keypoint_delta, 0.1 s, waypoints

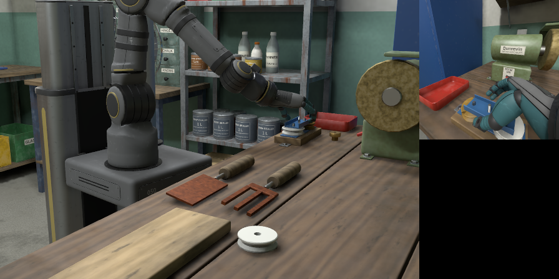R 232 256 1253, 37 71 60, 89 -10 -44, 48, tips 13 9 104, 17 70 105, 3 70 105. Base. Camera 312, 0 25 97, 100 0 0

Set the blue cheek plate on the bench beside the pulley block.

R500505500497501501504500497t500500500i500501500m500500500 B500501500
